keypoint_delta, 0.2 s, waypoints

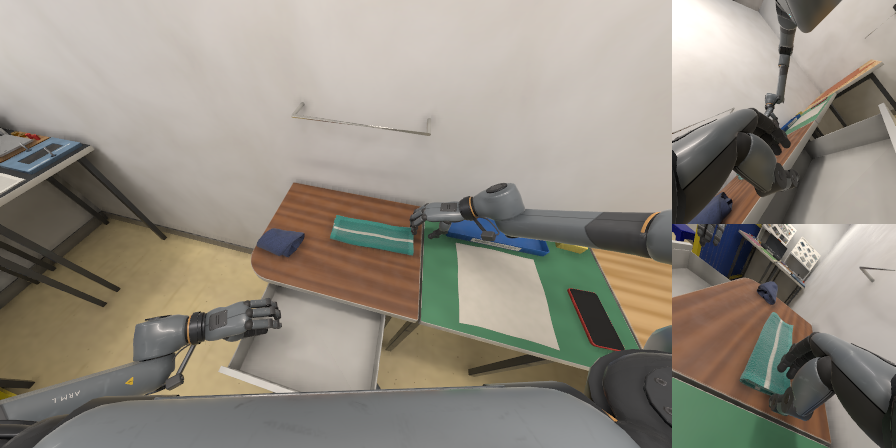R 275 566 417, -12 99 6, -92 -13 37, 34, tips 17 21 124, 26 72 125, 6 72 124, -15 72 121. L -164 583 146, 61 77 16, -74 63 -23, 34, tips 17 -22 123, 26 -72 125, 6 -72 124, -15 -72 121. Base. Head -2 52. Camera 1442, 0 78 62, 100 0 0

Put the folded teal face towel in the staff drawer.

R500500500496500502504501499t500499500i500499500m500500500r500500500 L556468602457518480479530472t500500500i500499500m500500500r500500500 B500500499 E498500
